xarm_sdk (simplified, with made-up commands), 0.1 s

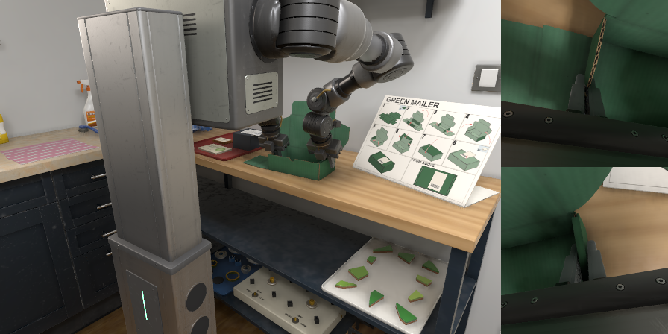R 585 -112 37, 58 -1 -81, -4 -100 -2, 11. L 569 97 17, 34 -2 -94, -3 -100 0, 3. Base. Camera -510 -540 429, 77 55 -33, 58 -82 -3
right.set_servo_cartesian([585.2, -111.9, 37.5, -178.9, -35.6, -2.7])
right.set_gripper_position(82)
left.set_servo_cartesian([569.1, 97.4, 17.5, 179.8, -20.1, -1.9])
left.set_gripper_position(20)
base.move(0.0, 0.0, 0.0)

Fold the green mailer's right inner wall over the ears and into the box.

right.set_servo_cartesian([587.1, -113.2, 21.5, -180.2, -34.8, -2.4])
right.set_gripper_position(60)
left.set_servo_cartesian([569.5, 97.0, 7.4, 179.9, -19.9, -2.0])
left.set_gripper_position(3)
base.move(0.1, 0.0, 0.0)
